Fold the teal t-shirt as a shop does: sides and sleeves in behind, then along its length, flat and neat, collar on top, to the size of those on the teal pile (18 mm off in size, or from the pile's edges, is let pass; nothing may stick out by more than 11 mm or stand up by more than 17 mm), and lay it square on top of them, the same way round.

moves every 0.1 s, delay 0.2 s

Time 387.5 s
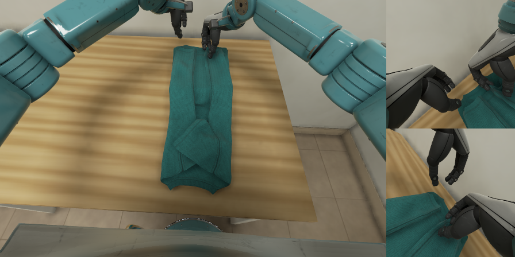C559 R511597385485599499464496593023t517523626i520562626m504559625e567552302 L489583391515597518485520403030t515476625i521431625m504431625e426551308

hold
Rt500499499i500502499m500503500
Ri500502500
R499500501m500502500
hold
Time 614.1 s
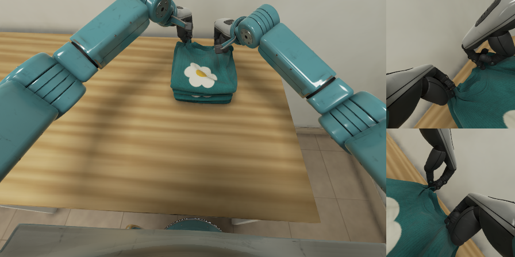C559 R520598387490596528472471591000t522544580i517549625m506544575e575571294 L493594391510599514467516407000t513451620i523445625m505447624e434561306

R501501504
R501500505
R501500505i500499500
R501501504i500498500
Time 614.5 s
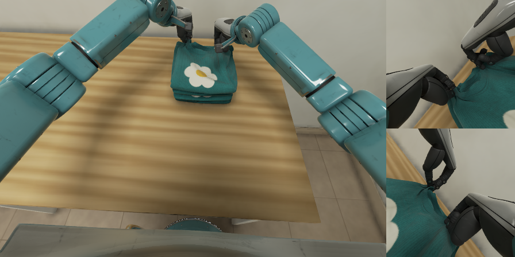C559 R520598388490596528472471591000t522544580i517547624m506544575e574571295 L493594391510599514467516407000t513451620i523445625m505447624e434561306

R501501504i500499500
R501500504i499502501
R501500504
R501501504i499503501
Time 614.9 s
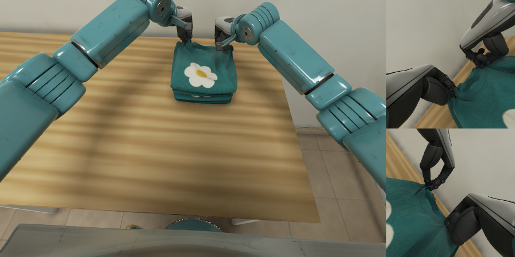C559 R520598390490596528472471591000t522544580i518545624m506544575e573570295 L493594391510599514467516407000t513451620i523445625m505447624e434561306

R501500504i499503501
R501500504
R501501504
R501501504
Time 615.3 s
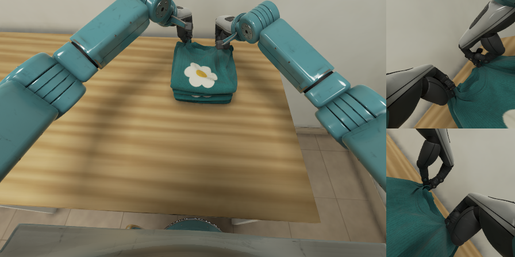C559 R521598392490596527471471591000t522544580i517548624m506544575e572569296 L493594391510599514467516407000t513451620i523445625m505447624e434561306

R501500504
R500500504
R500500503i500499500
hold
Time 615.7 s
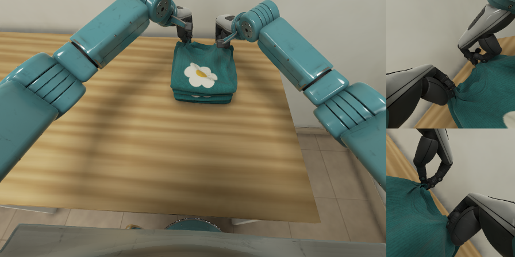C559 R521598394490596528471471591000t522544580i517549625m506544575e571568297 L493594391510599514467516407000t513451620i523445625m505447624e434561306

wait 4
R500499500
R500497500
R500496501
R500495501
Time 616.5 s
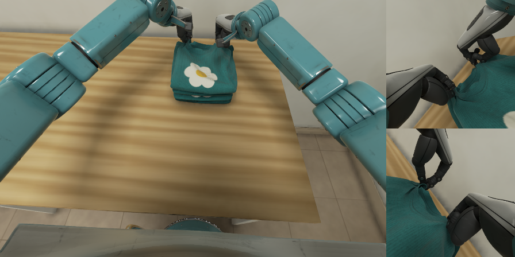C559 R521598394490596528472471591000t522544580i517548625m506544575e570568297 L493594391510599514467516407000t513451620i523445625m505447624e434561306

R500494501
R500494500501500500500
R500493500
R500493499
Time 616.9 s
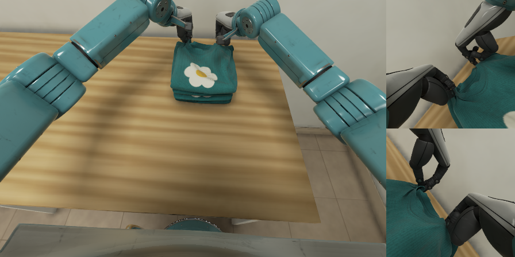C559 R521596394490596528472471591000t522544580i517548625m506544575e570567297 L493594391510599514467516407000t513451620i523445625m505447624e434561306

R500491498
R500491497
R500492496
R499494494
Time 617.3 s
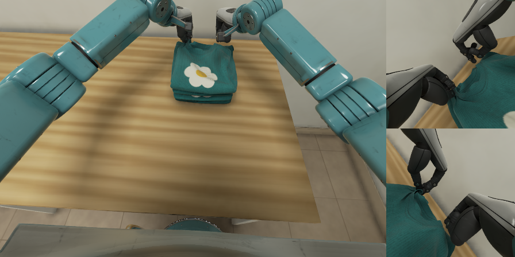C559 R521593394490595528472470591000t522544580i517548625m506544575e571566297 L493594391510599514467516407000t513451620i523445625m505447624e434561306

R498497493
R498500491
R498501490
R497502490
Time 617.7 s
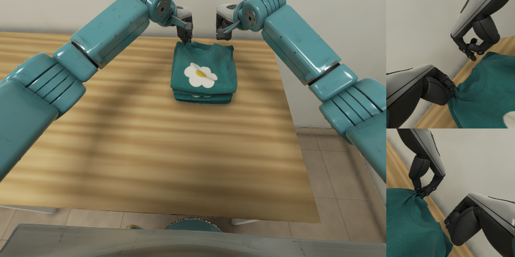C559 R521590392490595529472470591000t522544580i517548625m506544575e573566297 L493594391510599514467516407000t513451620i523445625m505447624e434561306

R498503492
R499504495
R500506497
R500508499
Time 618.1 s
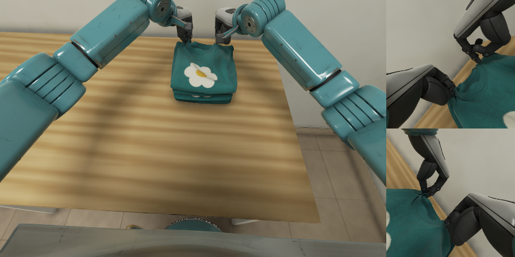C559 R520591388490595529472470591000t522544580i517548625m506544575e575569295 L493594391510599514467516407000t513451620i523445625m505447624e434561306

R500509500
R499509500
R499508500
R500507500
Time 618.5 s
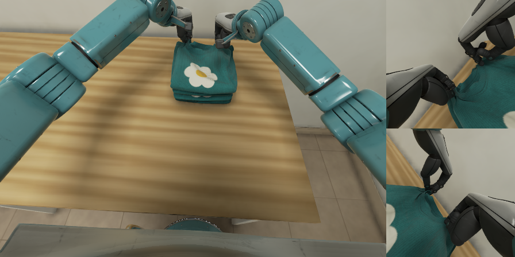C559 R520594387490595528472470591000t522544580i517548625m506544575e575570295 L493594391510599514467516407000t513451620i523445625m505447624e434561306

R500506500
R500505500
R500505500
R500505501i500499500
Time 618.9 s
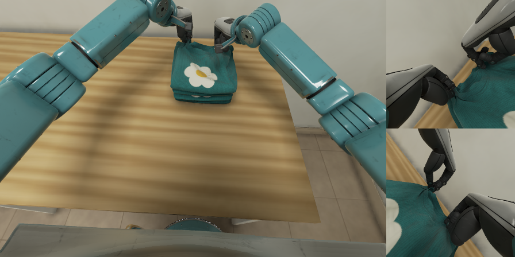C559 R520597387490595528472470591000t522544580i517548625m506544575e575572294 L493594391510599514467516407000t513451620i523445625m505447624e434561306

hold
hold
hold
hold
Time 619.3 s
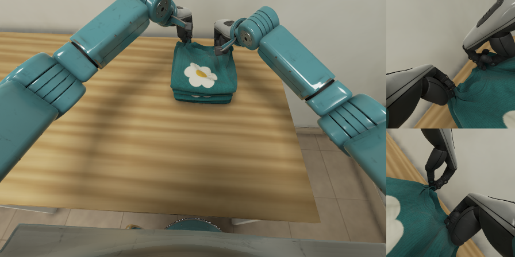C559 R520598387490595529472470591000t522544580i517548625m506544575e574572294 L493594391510599514467516407000t513451620i523445625m505447624e434561306

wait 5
Ri500501500
hold
hold
Ri500502501
hold
Ri499503501
R500502500
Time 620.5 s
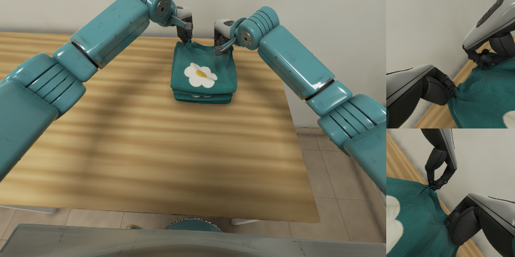C559 R520598387490595529472470591000t522544580i517547624m506544575e574572294 L493594391510599514467516407000t513451620i523445625m505447624e434561306

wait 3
R501502502
R501502503
R501502503i500501500
R501502503i500501500
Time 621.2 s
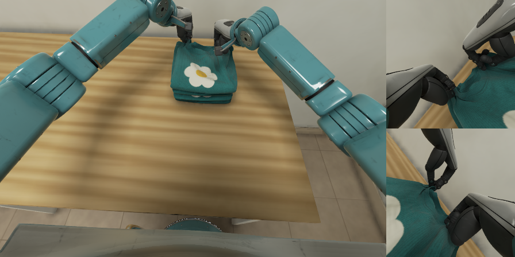C559 R520598387490595529472470591000t522544580i517548625m506544575e574572294 L493594391510599514467516407000t513451620i523445625m505447624e434561306

R501502504
R501502504
R501503504i499503501
R501503504
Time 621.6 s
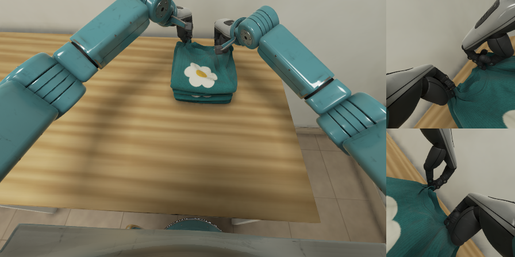C559 R520598389490595528472470591000t521544580i518545624m506544575e574572294 L493594391510599514467516407000t513451620i523445625m505447624e434561306

R502502503
R502502503
R502503504i499505502
R501503504
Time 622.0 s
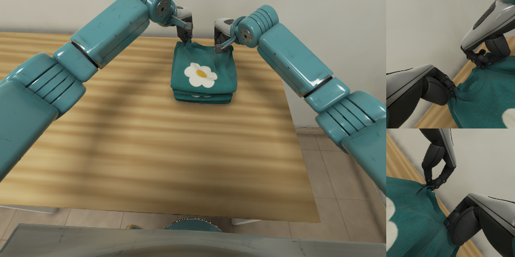C559 R520598390490595529471470591000t521544580i518544623m506544575e573571295 L493594391510599514467516407000t513451620i523445625m505447624e434561306

R501502504i499506502
R501502504i499508502
R501503504i498509503
R502502504
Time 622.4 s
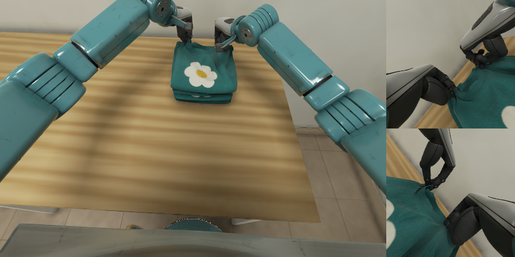C559 R520599391490595528472470591000t521544580i518544623m506544575e572570295 L493594391510599514467516407000t513451620i523445625m505447624e434561306

R502502504i498508503
R502503504
R501502504
R501502503i499504501
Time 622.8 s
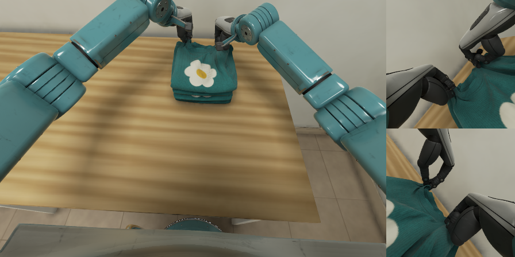C559 R521599392490595528471470591000t522544580i517549625m506544575e572570296 L493594391510599514467516407000t513451620i523445625m505447624e434561306

Ri499503501
hold
Ri499503501
hold
Ri499502501
hold
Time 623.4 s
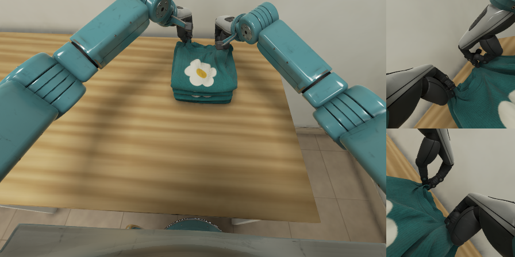C559 R521598393490595528472470591000t522544580i517549625m506544575e571569296 L493594391510599514467516407000t513451620i523445625m505447624e434561306

hold
Ri500502501
Ri500501500
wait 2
Ri499503501
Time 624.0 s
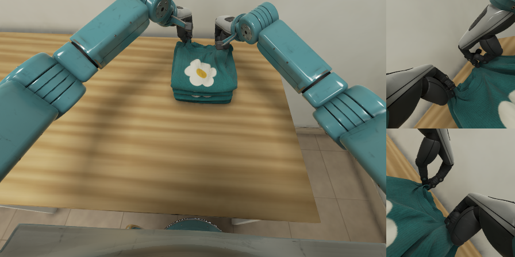C559 R521598393490595529472470591000t522544580i517549625m506544575e571569296 L493594391510599514467516407000t513451620i523445625m505447624e434561306

R501501501i499504501
R501499501
R501496501i499503501
R501492501499500500500
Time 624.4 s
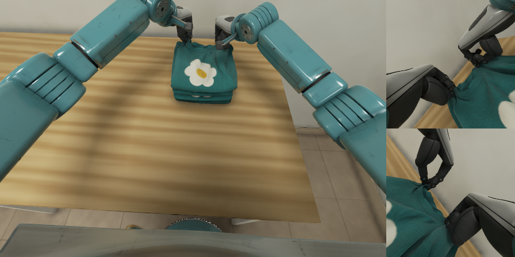C559 R521598393490595529472470591000t522544580i517548625m506544575e571569296 L493594391510599514467516407000t513451620i523445625m505447624e434561306

R501489502
R501488502500499500500i500501500
R503488503500498500500i500498499
R506488503500498500500
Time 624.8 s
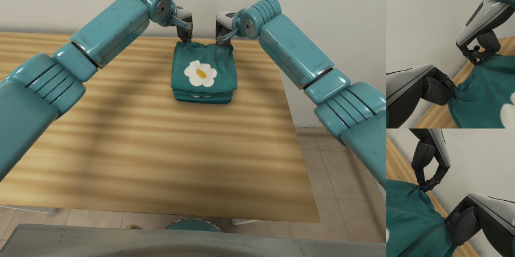C559 R521595393490596528472471591000t522544580i517550625m506544575e571567297 L493594391510599514467516407000t513451620i523445625m505447624e434561306

R508488503500498500500i500498499
R509490503500497500500i500499500
R511492503500497500500
R511493502500497500500
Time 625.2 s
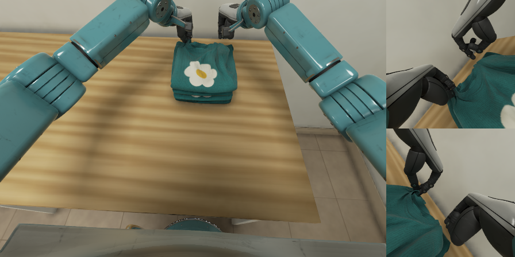C559 R523590395489596527469471590000t522544580i517548624m506544575e572564298 L493594391510599514467516407000t513451620i523445625m505447624e434560306

R510495502500497500500
R510496502500497500500
R510498501
R508499501500499500500
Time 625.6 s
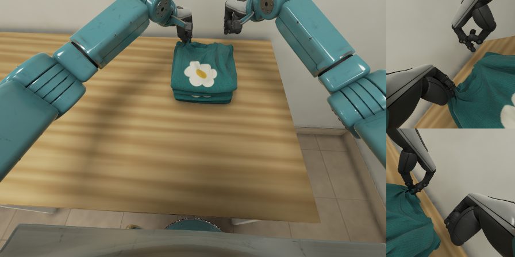C559 R528587396488596527465471589000t522544580i517548625m506544575e575562298 L493594391510599514467516407000t513451620i523445625m505447624e434561306

R505499500500499500500
R502499500
hold
hold
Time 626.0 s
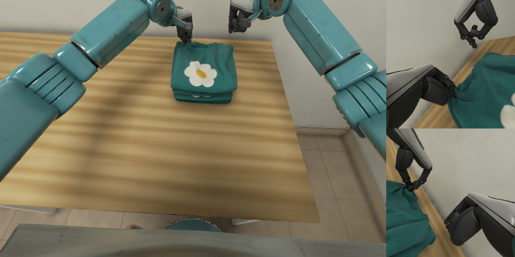C559 R531587396487596527463471588000t522544580i517548625m506544575e576562298 L493594391510599514467516407000t513451620i523445625m505447624e434561306

Rt499500502i500503501
Rt499498518i499517504m500501511
Rt496481538i500534504m499513533
Rt495458541i501545501m498543547
Rt495448526i504541497m499558539
Rt498462509i502525497m500543520
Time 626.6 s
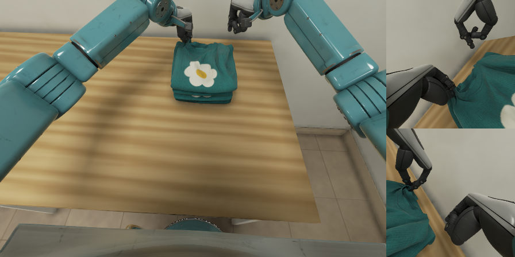C559 R531586396487596527463471588000t520542597i516563628m506544587e576562298 L493594391510599514467516407000t513451620i523445625m505447624e434560306

Rt499479499i503515496m500525502
Rt500491498m500512499
hold
hold
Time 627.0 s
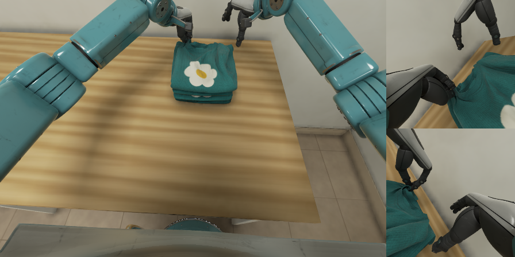C559 R531586396487596527463471588092t516492624i519601626m504598626e576562298 L493594391510599514467516407000t513451620i523445625m505447624e434561306

hold
R499500500t500502501i500498501m500497500
R499499500499500500500t500505502i500495502m500497500
R498499500499501500500m500495500
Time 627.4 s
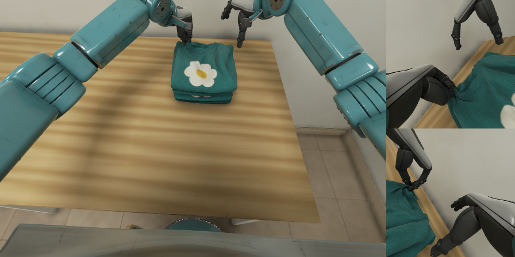C559 R531586396487596527463471588096t515488623i521606624m504606625e576562298 L493594391510599514467516407000t513451620i523445625m505447624e434561306

R497499499499501500500t500508502i500495501m500499500
R496499499499501500500t500519503i500489503m500496501
R497498499499501500500t500504500i500499500m500496500
R497499499498502500500i500499499
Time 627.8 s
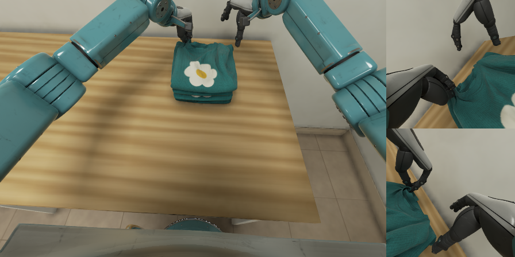C559 R530586396488596525464472589091t515495625i521599626m504602625e576561298 L493594391510599514467516407000t513451620i523445625m505447624e434561306

R496499499t500495498i500500498m500497499
R496499499498502499500t500499499i501498498m500496500
R496499499498502499500t500503500m500495500
R496500499498502500500t500504500m500495500
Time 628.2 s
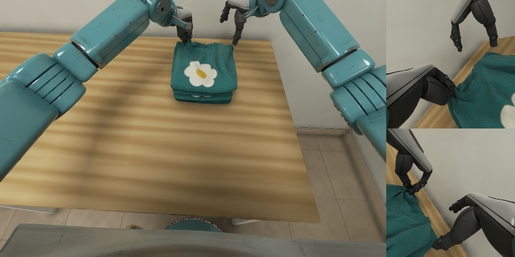C559 R529586395488597523466474590082t515499625i521594627m504598625e574561299 L493594391510599514467516407000t513451620i523445625m505447624e434560306

R495500498498502500500t500504500i500496500m500495500
R495499498498502500500i500495500m500495500
R495499499498502500500t500505500m500495500
R496500499498502499500t500503500i500496500m500495500
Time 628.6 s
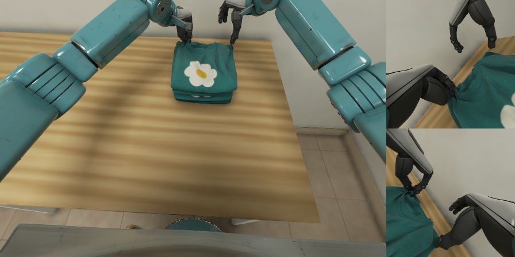C559 R527585394489597521468477592073t516503625i521591626m504592625e573560299 L493594391510599514467516407000t513451620i523445625m505447624e434561306

R496500498498502499500t500506500i500495500m500495500
R496501498498502500500t500503500m500495500
R496501499498502500500t500505500i500495500m500495500
R496502499t500508500i500495500m500495500
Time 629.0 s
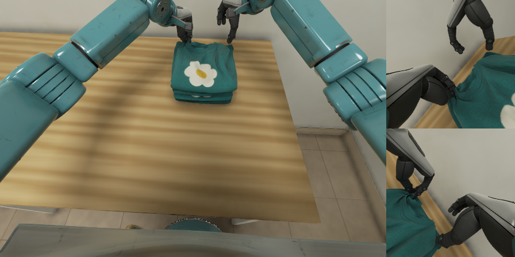C559 R525585394491598518471480594063t516507625i521585626m504586625e571559300 L493594391510599514467516407000t513451620i523445625m505447624e434561306

R496502498499501500500t500506500i500495500m500495500
R497503498498501500500t500508500i500495500m500495500
R497504499498501500500i500495500m500495500
R496504499499501500500i500495500m500495500
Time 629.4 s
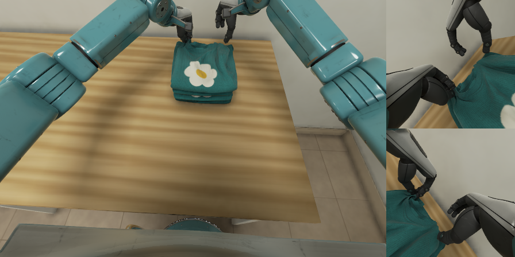C559 R523586393491598516473482595050t516514625i521579626m504580625e569559300 L493594391510599514467516407000t513451620i523445625m505447624e434561306

R496504498499501500500t500504500i500495500m500495500
R497504499499501500500t500504500i500495500m500495500
R498504499499501500500t500505500i500495500m500495500
R498504499499501500500t499505500i500495500m500495500
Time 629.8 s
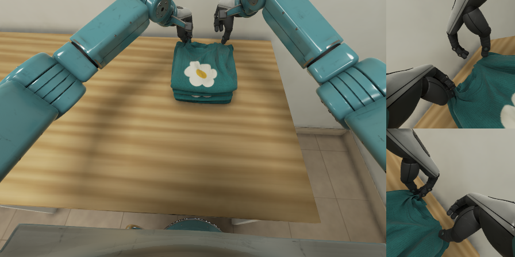C559 R522588392491599514474484595039t516519625i521573626m505574625e568559301 L493594391510599514467516407000t513451620i523445625m505447624e434561306

R498504499499501500500i500498500m500498500
R499503499499501500500t500513497i500492498m500496499
R499503499t500502500i500499500m500499500
R499502500499501500500
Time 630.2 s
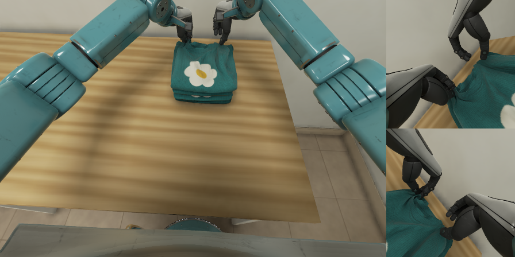C559 R521590392491599513476485596029t515525625i521568626m505569625e567559301 L493594391510599514467516407000t513451620i523445625m505447624e434561306

R499502500t500496501
R499501500
hold
hold
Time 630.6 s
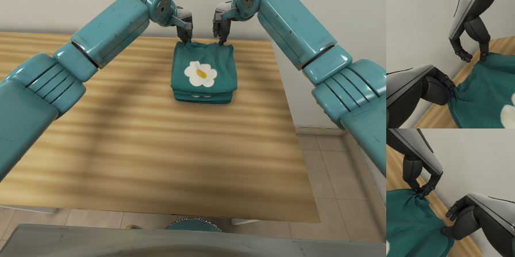C559 R521591392492599512477487596026t515527625i521567625m505568625e566559301 L493594391510599514467516407000t513451620i523445625m505447624e434560306

R500499500
R500498500 L500499500
Re504503503 L500498500e496503503
Re506508506 Le494508506
R500501500e507513507 Le494512507
